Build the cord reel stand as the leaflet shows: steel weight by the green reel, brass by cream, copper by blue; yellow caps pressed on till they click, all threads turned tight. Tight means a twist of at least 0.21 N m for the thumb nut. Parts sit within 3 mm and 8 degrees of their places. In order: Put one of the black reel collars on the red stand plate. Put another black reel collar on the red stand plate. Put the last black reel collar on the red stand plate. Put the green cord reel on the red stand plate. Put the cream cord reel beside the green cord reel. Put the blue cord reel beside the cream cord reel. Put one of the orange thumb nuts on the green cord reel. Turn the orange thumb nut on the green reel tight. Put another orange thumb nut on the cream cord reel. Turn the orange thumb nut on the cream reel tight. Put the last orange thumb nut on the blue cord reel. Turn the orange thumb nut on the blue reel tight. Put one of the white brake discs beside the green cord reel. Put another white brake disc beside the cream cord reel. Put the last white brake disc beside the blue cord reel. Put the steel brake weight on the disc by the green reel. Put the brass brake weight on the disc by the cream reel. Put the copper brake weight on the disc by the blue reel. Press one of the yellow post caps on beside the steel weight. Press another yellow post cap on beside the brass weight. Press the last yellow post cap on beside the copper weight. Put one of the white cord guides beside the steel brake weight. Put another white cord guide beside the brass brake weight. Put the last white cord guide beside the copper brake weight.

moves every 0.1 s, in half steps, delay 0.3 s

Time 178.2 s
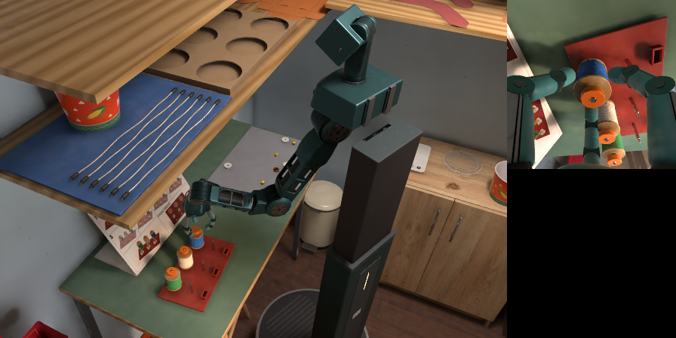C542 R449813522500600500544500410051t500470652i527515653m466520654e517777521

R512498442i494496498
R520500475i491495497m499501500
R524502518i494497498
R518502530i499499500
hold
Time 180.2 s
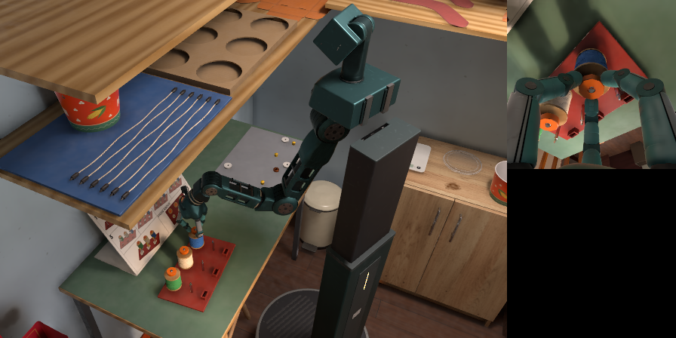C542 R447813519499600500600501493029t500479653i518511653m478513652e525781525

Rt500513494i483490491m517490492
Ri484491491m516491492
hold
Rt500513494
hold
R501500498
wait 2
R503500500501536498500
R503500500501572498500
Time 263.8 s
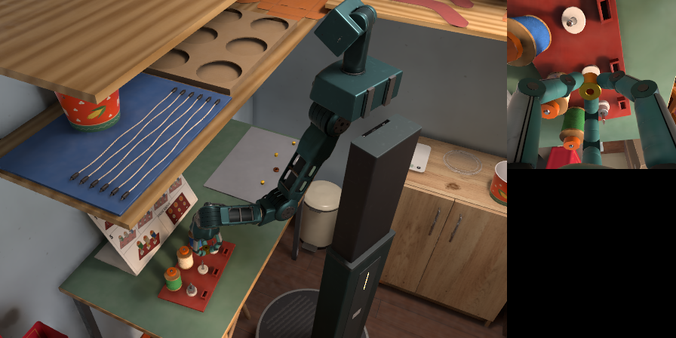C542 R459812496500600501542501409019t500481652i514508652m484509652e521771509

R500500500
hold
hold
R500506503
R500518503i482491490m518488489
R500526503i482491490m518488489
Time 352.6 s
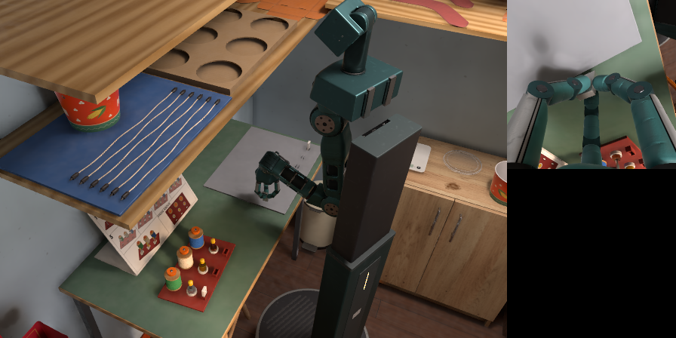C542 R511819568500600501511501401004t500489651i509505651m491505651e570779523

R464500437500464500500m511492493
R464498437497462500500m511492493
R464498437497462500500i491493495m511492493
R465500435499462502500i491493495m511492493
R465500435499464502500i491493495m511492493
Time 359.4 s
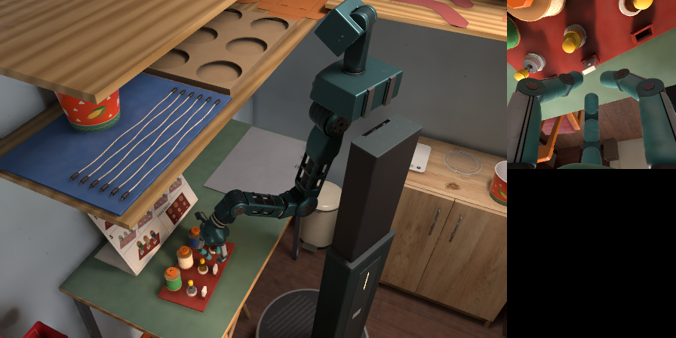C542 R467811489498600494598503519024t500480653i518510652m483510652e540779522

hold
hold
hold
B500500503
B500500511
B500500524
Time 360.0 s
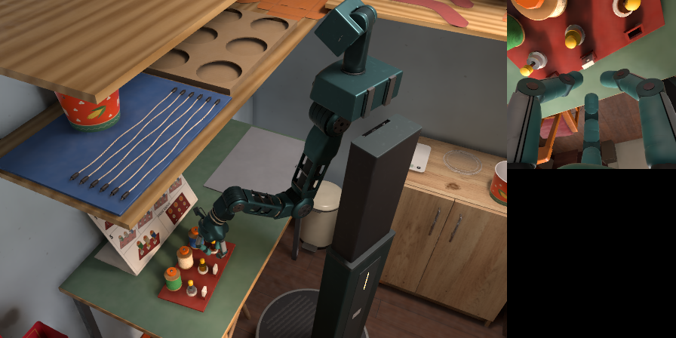C542 R467805489500600500598501519024t500480653i518510652m483510652e536778519

R501500498 B500500538
B500500549
R500500497 B500500558
R500500497 B500500566
R501500498 B500500572
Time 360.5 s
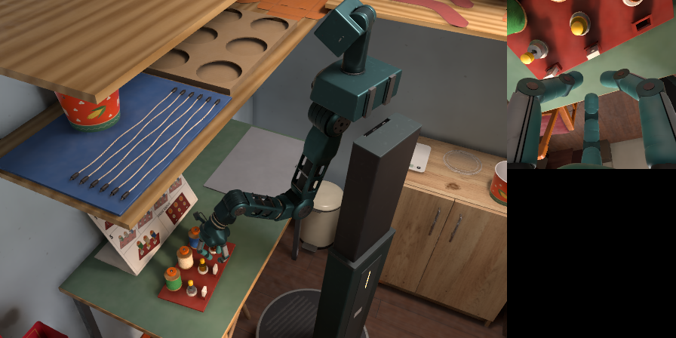C542 R468805484500600499597500523024t500480653i518510652m483510652e536778517

B500500577
B500500578
B500500576
B500500574
R500500500 B500500569
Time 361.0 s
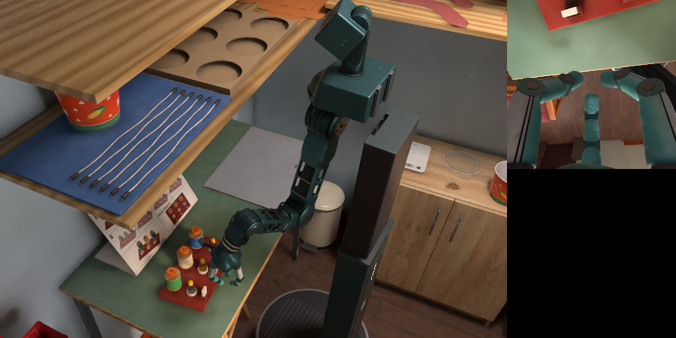C542 R478805460500600500589500546024t500480653i518510652m483510652e536778509

B500500562
B500500552
B500500542
R499500502 B500500530
B500500518
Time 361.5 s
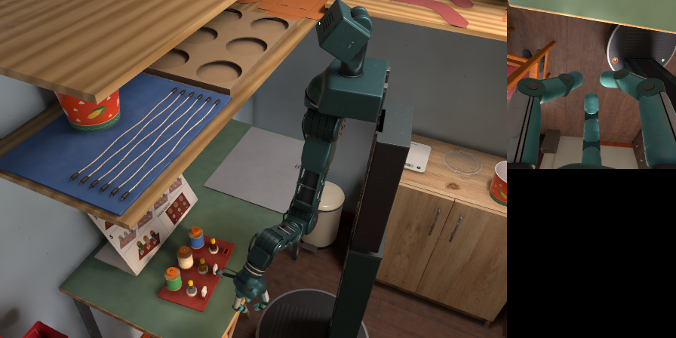C542 R496805438500600500573500568024t500480653i518510652m483510652e539778500

R498500503 B498500506
B488500500
B473500498
B458500498
B448500498
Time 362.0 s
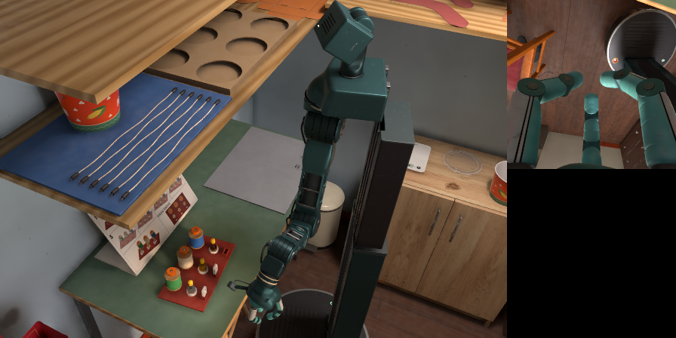C542 R506805430500600500565500576024t500480653i518510652m483510652e541778497

B444500498
B446500498
B453500498
B465500499
B480500499
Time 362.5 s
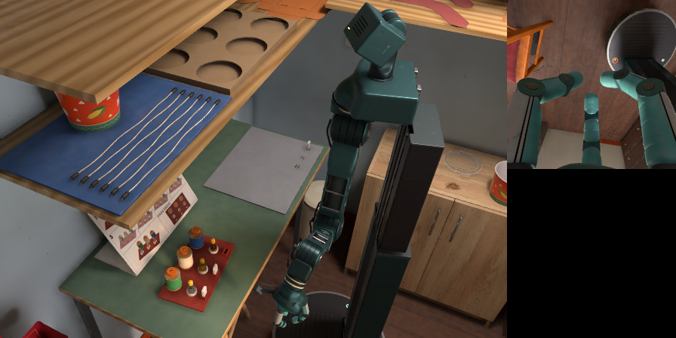C542 R528805426500600499565501576024t500480653i518510652m483510652e563778494

B494500498
B501500492
B501500482
R497500500 B500500471
B500500461
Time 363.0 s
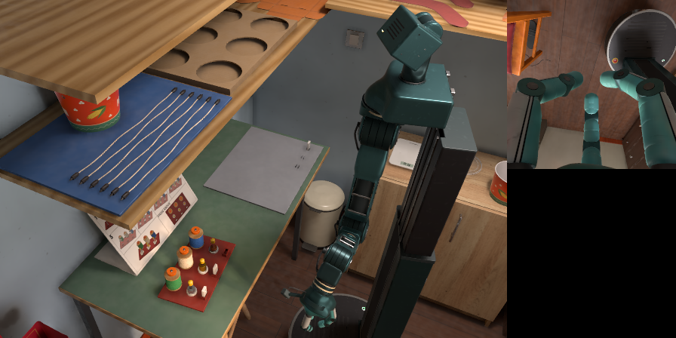C542 R543805423499600500565501576024t500480653i518510652m483510652e578778491

R504498501 B500500452
B500500444
R496500502 B500500437
B500500431
B500500426
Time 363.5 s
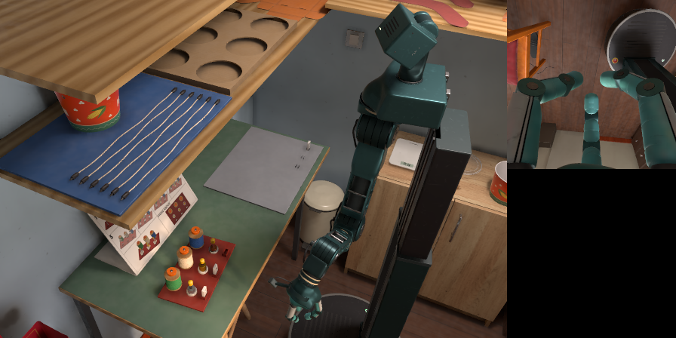C542 R533805432500600500574501568024t500480653i518510652m483510652e576778494

R502500501500502500500 B500500422
B500500420
B500500418
B500500418
B500500419
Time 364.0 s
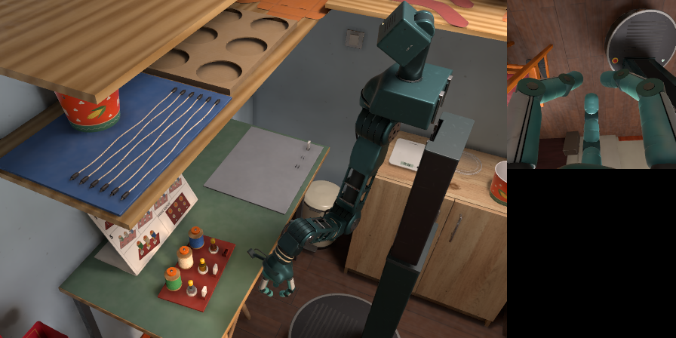C542 R515805454500600499589500546024t500480653i518510652m483510652e573778503

B500500422
B500500426
B500500430
B500500437
B500500444
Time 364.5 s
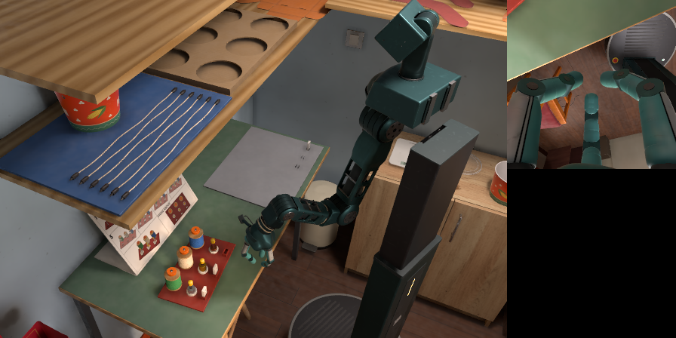C542 R503805483500600500599500517024t500480653i518510652m483510652e573778513

B500500452
B500500461
R500500497 B500500471
B500500481
B500500490
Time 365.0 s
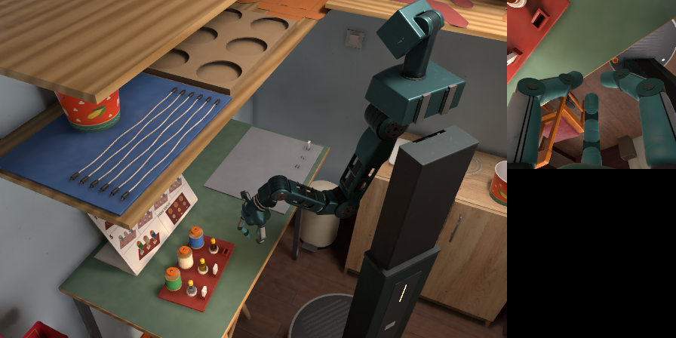C542 R501805507500600500600500494024t500480653i518510652m483510652e575778520

R500498497500498500500
hold
R500500500
hold
hold
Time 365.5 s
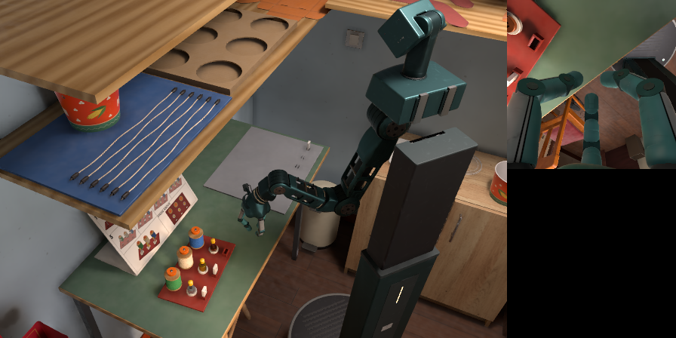C542 R501805514500600500599500488024t500480653i518510652m483510652e576778522

R507494517500504500500
R515490538500510500500
R526492563500518500500
R535498582500524500500
R540502595500528500500
R542506599500530500500
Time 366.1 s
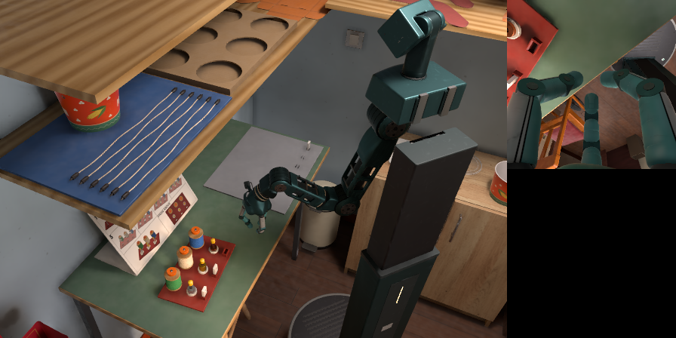C542 R502804517500600499599500485024t500480653i518510652m483510652e577778523

R541508601501532498500
R539508600503534500500
R540508598503534500500
R540510598501534498500
R541510601501534498500
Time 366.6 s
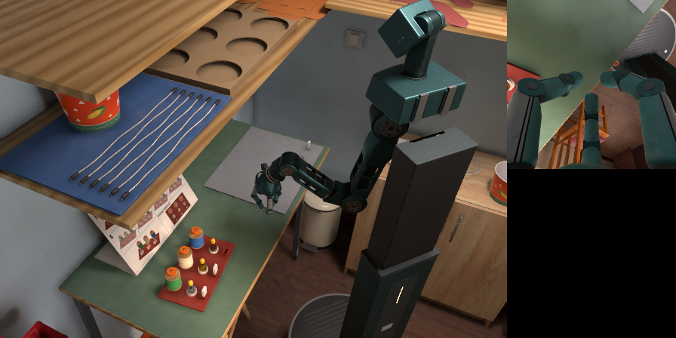C542 R512805542499600499592500460024t500480653i518510652m483510652e586780528

R541510601503534500500
R539508600503534500500
R539508600503534500500
R539508600501532498500
R540510598500530500500
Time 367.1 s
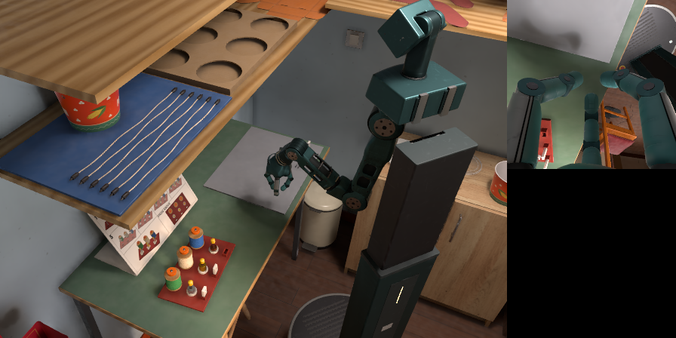C542 R523807568499600499575500434024t500480653i518510652m483510652e589780531

R539508600502530501500
R541508601503530500500
R541508601503528500500
R539508600501524498500
R539508600501522498500
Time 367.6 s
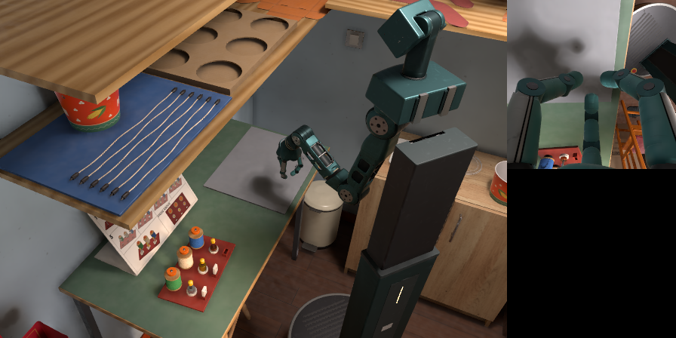C542 R534810595499600499552500415024t500480653i518510652m483510652e587779538

R539508600503522500500
R539510600503522500500
R539508600503520500500
R540508598503518500500
R540510598503516500500
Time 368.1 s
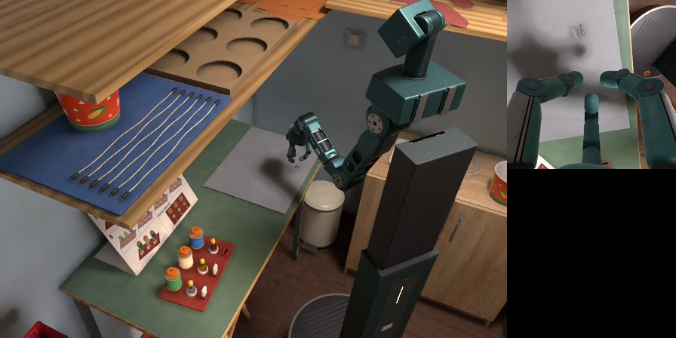C542 R545812622499600499531500405024t500480653i518510652m483510652e583776552

R539512597500516500500
R537512593500514500500
R532512579503510500500
R524514562503508500500
R515514541
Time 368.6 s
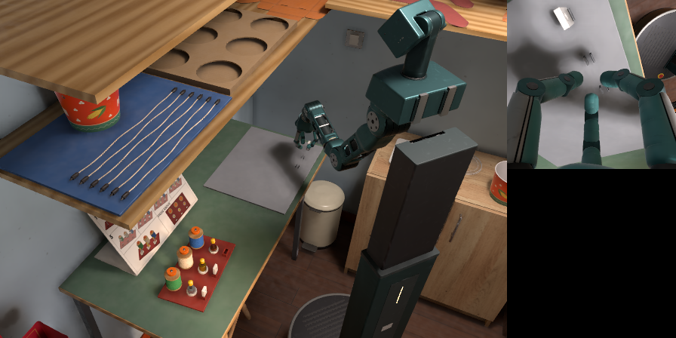C542 R556815648499600499515499401024t500480653i518510652m483510652e582767570

R508510523503502500500
R501506508
hold
hold
hold
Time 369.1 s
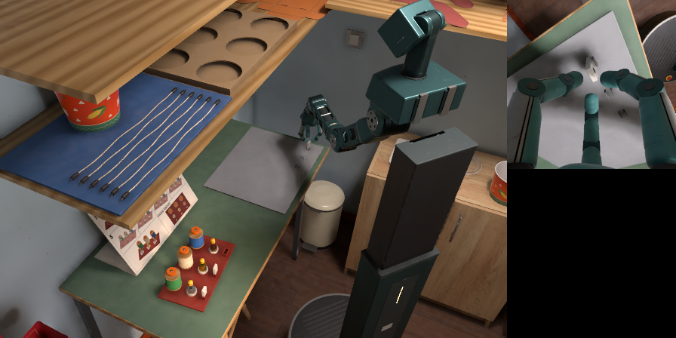C542 R562819663500600500508500400024t500480653i518510652m483510652e582758582

hold
R499512502
R500526503
R502530501
R500528500
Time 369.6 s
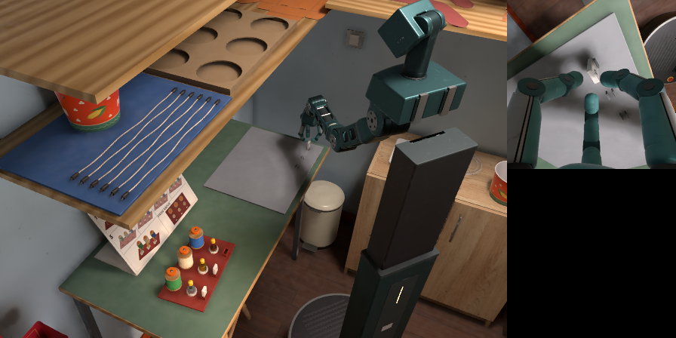C542 R562819663500600501508501400024t500480653i518510652m483510652e582758582

R500524500
R500516500
hold
R500502500
hold
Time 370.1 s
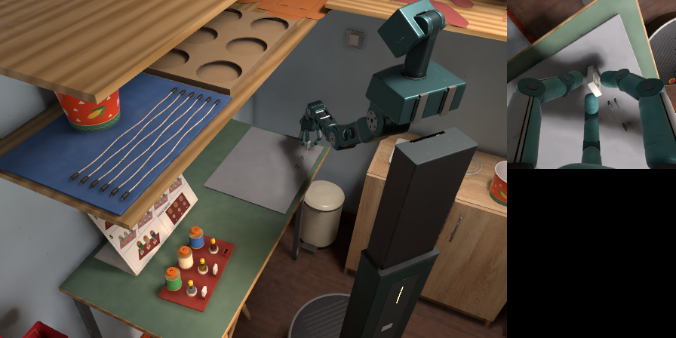C542 R562826664500600500508500400024t500480653i518510652m483510652e582757583

hold
Rt500503500i498499500m502499500
Rt500505500i496498500m504498500
Rt500505500m504497500
Rt500505500i496498500m505497500
Rt500505500i496498500m505497500
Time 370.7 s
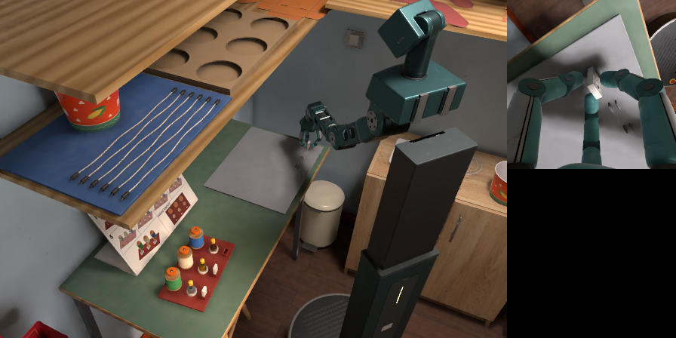C542 R562827664500600500508500400022t500481653i517510652m484510653e582757584

Rt500505500i496498500m505497500
Ri500500499m505497500
Rt500503498i495497497m504498497
Rt500506496i490494495m508495494
Rt500509494i485492492m512493491
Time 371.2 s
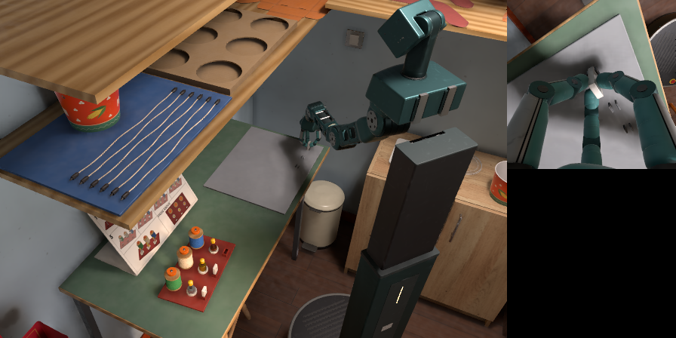C542 R562827664500600500508500400010t500488653i513508653m490506653e582757584

Rt500509495
hold
hold
hold
hold
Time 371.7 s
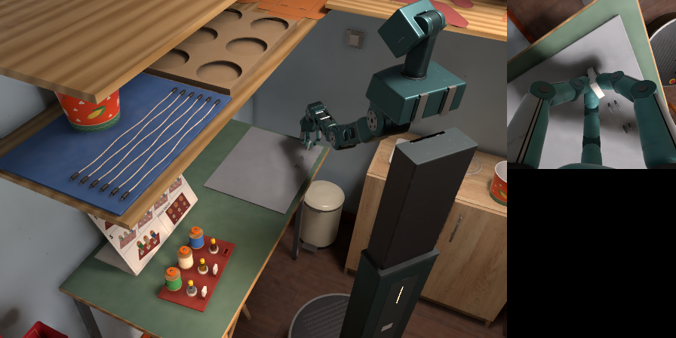C542 R562827664500600500508500400004t500492650i513508652m493504650e582757583

R497498500
hold
hold
hold
R496482495
R490466483
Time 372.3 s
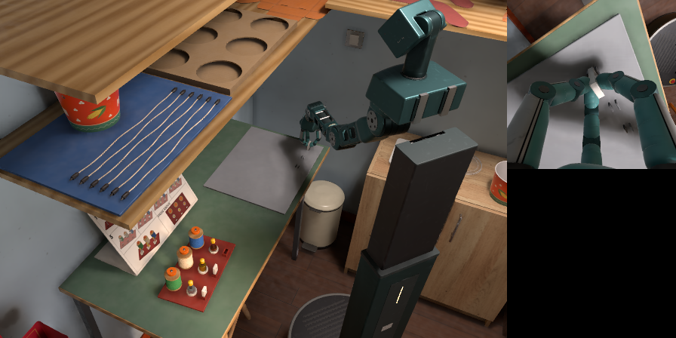C542 R562827664500600500508500400004t500492650i513508652m493504650e582757584

R472468453
R456480424
R448490408498498499500
R445494401
R444496400
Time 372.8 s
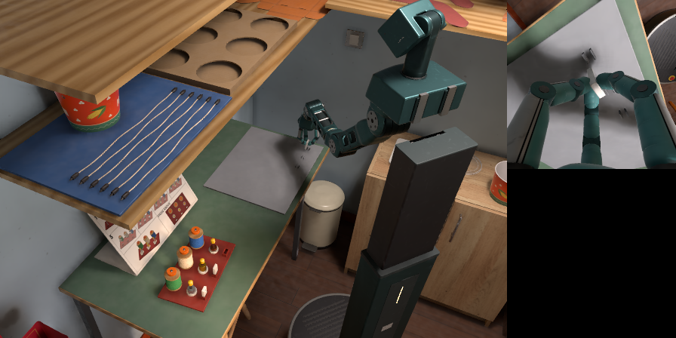C542 R558821657499600501508501400004t500492650i513508652m494504650e581761578

R444498403499498502500
R444500403
R444500403498498499500
R444498403498496499500
R444498403
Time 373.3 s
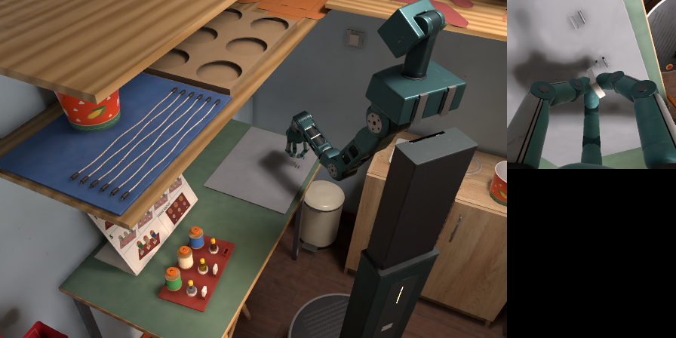C542 R543819631499600501510501400004t500492650i513508652m494504650e579772559

R444500403
R444500403497498500500
R443498405
R445498406498498499500
R445498406500498500500
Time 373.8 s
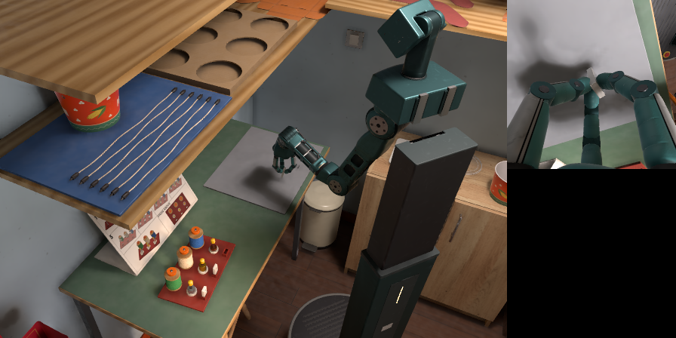C542 R528819605499600501512501401004t500492650i513508652m494504650e579776545

R444500403
R444498403497498500500
R443498405497496500500
R443498405
R444498403
